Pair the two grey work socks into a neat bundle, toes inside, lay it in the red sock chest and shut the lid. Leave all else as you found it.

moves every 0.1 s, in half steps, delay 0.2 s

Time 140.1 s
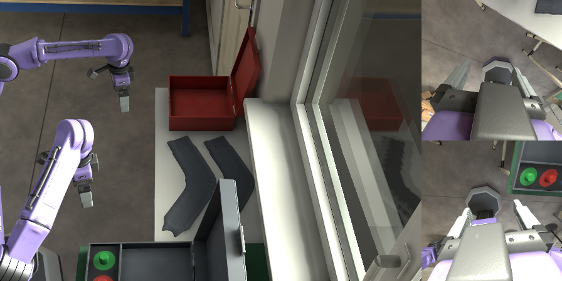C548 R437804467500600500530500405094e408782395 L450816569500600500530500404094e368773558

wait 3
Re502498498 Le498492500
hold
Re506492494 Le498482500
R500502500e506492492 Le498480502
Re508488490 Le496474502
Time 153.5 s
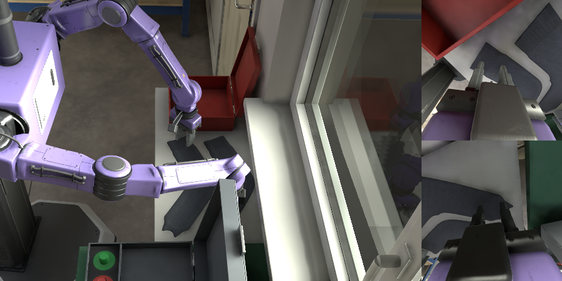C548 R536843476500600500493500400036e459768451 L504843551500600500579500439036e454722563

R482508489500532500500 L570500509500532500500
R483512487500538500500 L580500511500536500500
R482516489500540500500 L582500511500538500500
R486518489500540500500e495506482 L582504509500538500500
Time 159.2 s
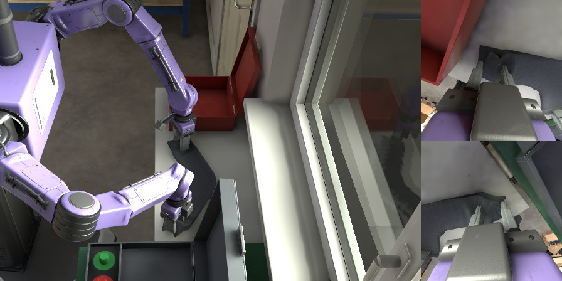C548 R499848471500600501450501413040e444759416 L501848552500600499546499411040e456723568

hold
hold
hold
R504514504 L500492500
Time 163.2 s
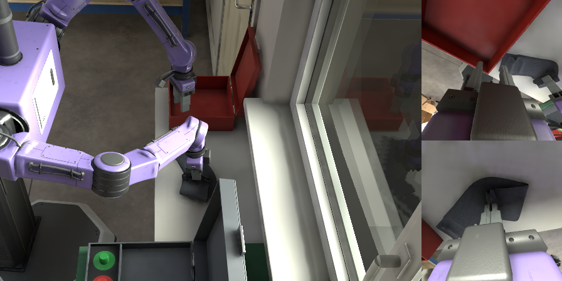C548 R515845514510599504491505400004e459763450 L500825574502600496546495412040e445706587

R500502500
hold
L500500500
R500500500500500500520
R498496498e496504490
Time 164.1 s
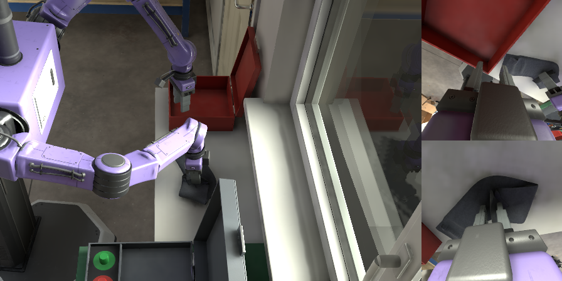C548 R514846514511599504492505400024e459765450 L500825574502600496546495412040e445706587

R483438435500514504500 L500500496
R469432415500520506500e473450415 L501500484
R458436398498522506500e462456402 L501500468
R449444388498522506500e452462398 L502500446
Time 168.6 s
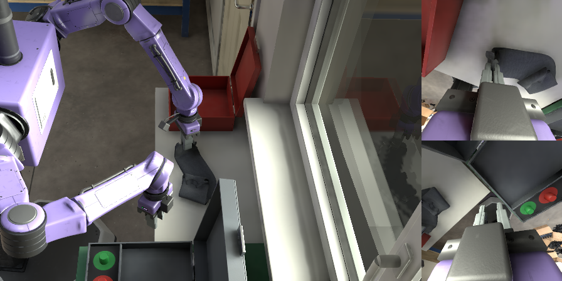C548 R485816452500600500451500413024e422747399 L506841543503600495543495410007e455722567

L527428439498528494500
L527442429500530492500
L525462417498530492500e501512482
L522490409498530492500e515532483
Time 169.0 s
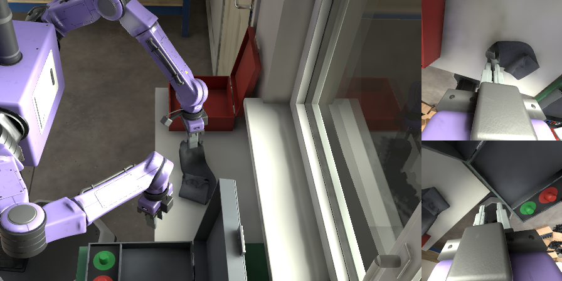C548 R485816452500600500451500413024e422747399 L510828533505600494528493404007e452718565

L520514411498530494500e527548487
L513546424498530494500e531560485
L506568442498528492500e532566491
L500578458498520494500e526566491
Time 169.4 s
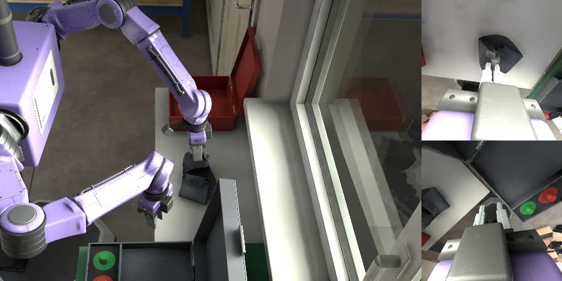C548 R485816452500600500451500413024e422747399 L514827516508599493509492401007e453722561

L497572470e522560493
L497556480e516548495
L498538490e510532498
L498518496e506516500
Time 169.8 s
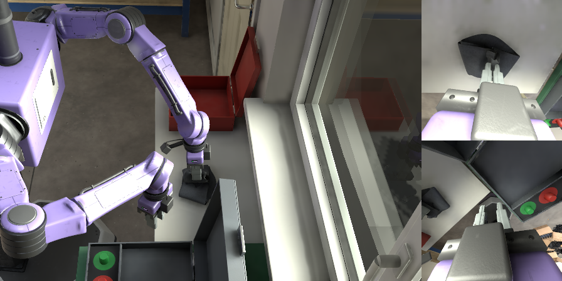C548 R485816452500600500451500413024e422747399 L514840509510599491498491400007e459734559

hold
hold
hold
L500496496500500500533
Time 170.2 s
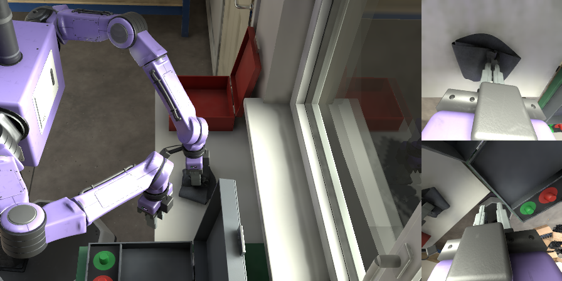C548 R485816452500600500451500413024e422747399 L514843508510599491498491400007e460738559

L500492490
L501492478e500510492
L499498466e502522490
L498500458e504528492
L500494458500494500490e504528490
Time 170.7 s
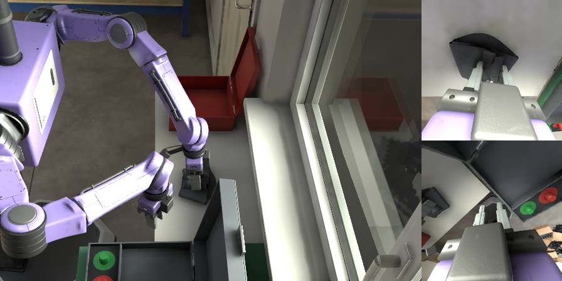C548 R485816452500600500451500413024e422747399 L514842506510599491498491400040e460739558

L501480472500466502500e502514494
L502468492500432506500e500500500
L503470520500406508500e500486506
L504482540500396510500
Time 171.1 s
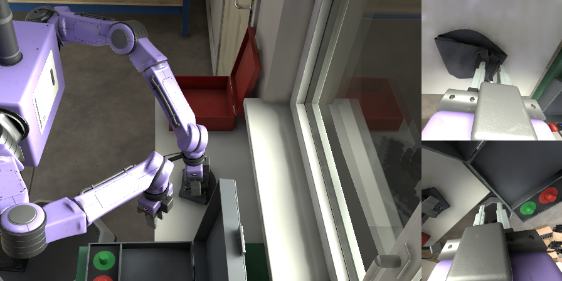C548 R485816452500600500451500413024e422747399 L514841499510599492505491401030e460743557

L504496554500392512500
L504500556498392512500e501484516
L504510554500392510500e505496516
L504516548500396510500
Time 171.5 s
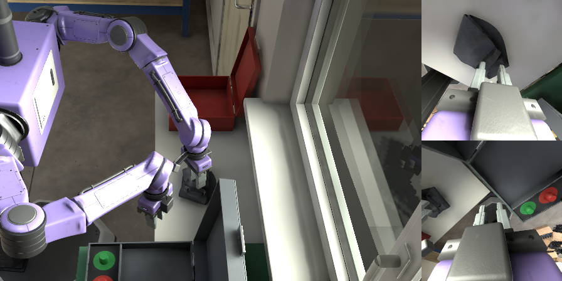C548 R485816452500600500451500413024e422747399 L515837504507600497563493423030e460740558

L503526534500410508500
L501526516500432506500
L498520490500460504500
L499512468
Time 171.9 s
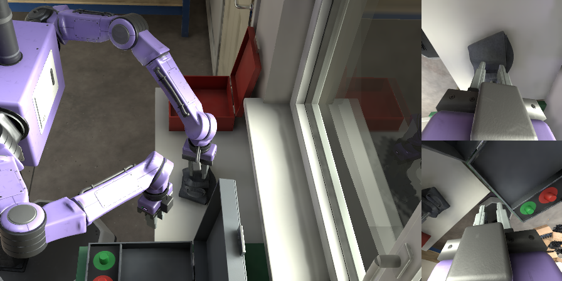C548 R485816452500600500451500413024e422747399 L515840513502600500597498478030e461740560

L498506448
L499506438
L499506432e493558466
L499500438500500500540e493556472
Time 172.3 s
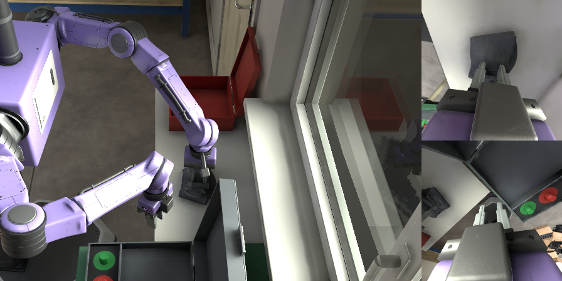C548 R485816452500600500451500413024e422747399 L515843509500600500600500496030e460745555

L501468482500500500540e502498502
L501438530500500500540
L501438562500500498524
L497462562
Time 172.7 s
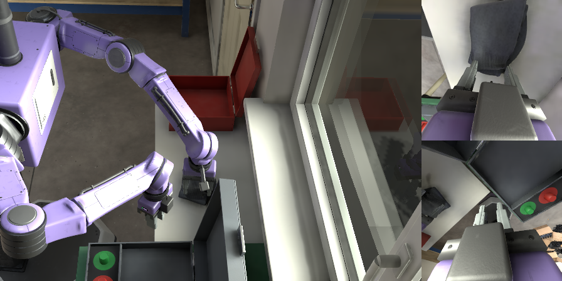C548 R486816452500600500451500413024e422747399 L515842498499600500600501495070e459753551

L498486542
hold
hold
L500500502
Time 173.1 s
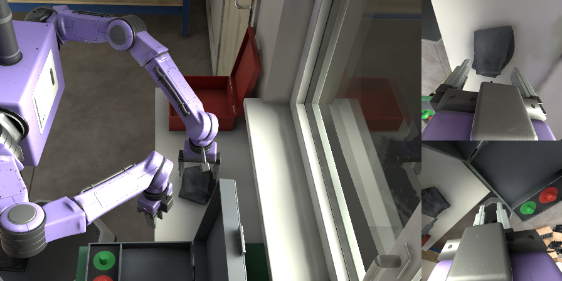C548 R485816452500600500451500413024e422747399 L515834509501600500600499495094e460739558

hold
L500502502
L504520502
L506542502
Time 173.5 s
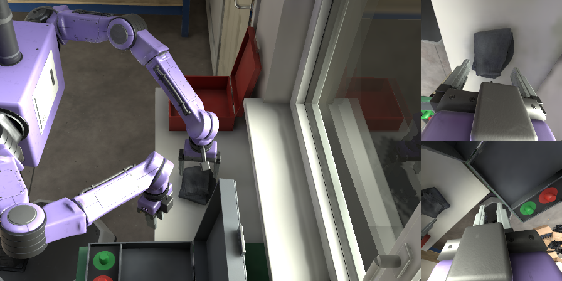C548 R485816452500600500451500413024e422747399 L515834509500600500600500495094e460739559

L506562502
L506568500
L504558502
L504540502
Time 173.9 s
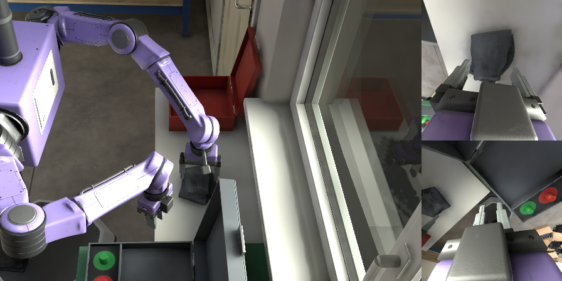C548 R485816452500600500451500413024e422747399 L516840510500600500600500495094e461744558

L502522500
L500514500498500500476
L500510500
L502510500500500500460
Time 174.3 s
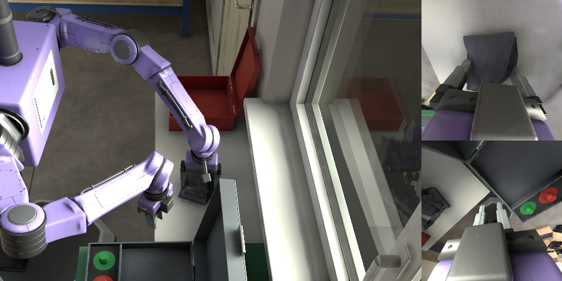C548 R485816452500600500451500413024e422747399 L517848510500600500600500495094e461751556

L502510500500500498490
L502506500500500498490
R502500500 L502500500500500498490
L500496500500500500490
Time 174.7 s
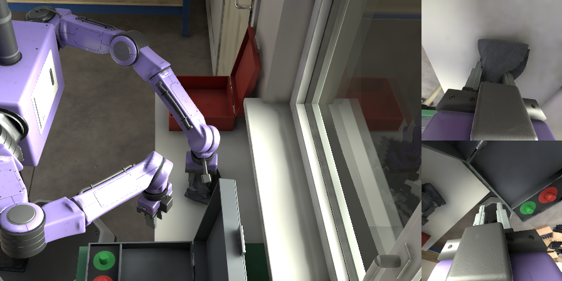C548 R485816452500600500451500413024e422747399 L517849510499600500600501495058e461752556

L498494500500500500490
L500490500500500500490
L500474500500500500492
L500460500500500500490e502472512
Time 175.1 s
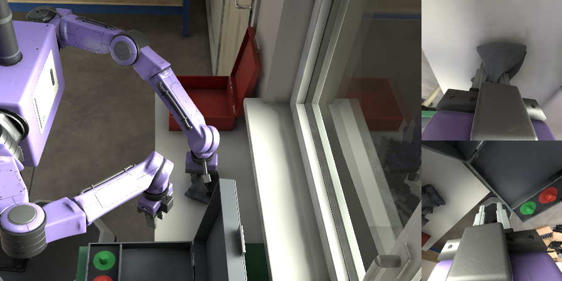C548 R485816452500600500451500413024e422747399 L517849510500600500600500495023e461751556

L500452500500500500490
L500458500500500500494
L500472502
hold
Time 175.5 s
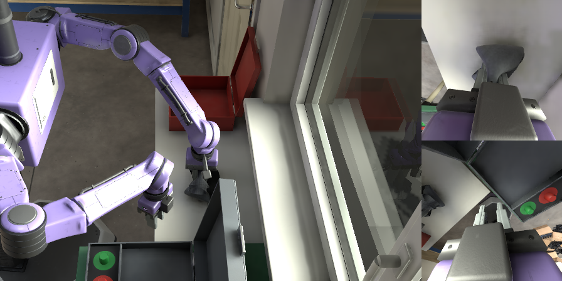C548 R485816452500600500451500413024e422747399 L517843510500600500600500495021e461747558

hold
hold
hold
hold
hold
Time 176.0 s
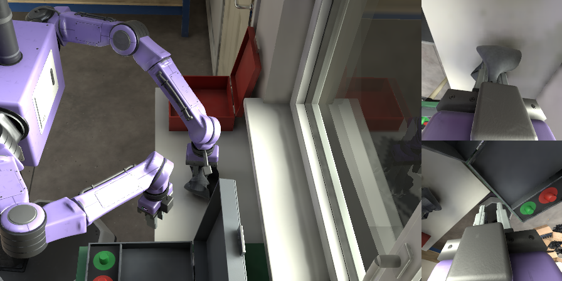C548 R485816452500600500451500413024e422747399 L517839510500600500600500495019e461744558

L499482514
L499462534500506500500
L499438562500526500500
L499428584500550502500
L500430604500566502500
L499444614500570502508e496448608
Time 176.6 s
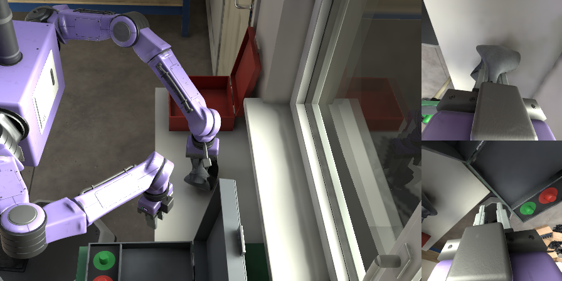C548 R486816452500600500451500413024e422747399 L517834515501600500599499490019e461737563

L499462622500572502500e493466614
L499478626502572502500e491482616
L499490630502572500500
L499498632502570500500
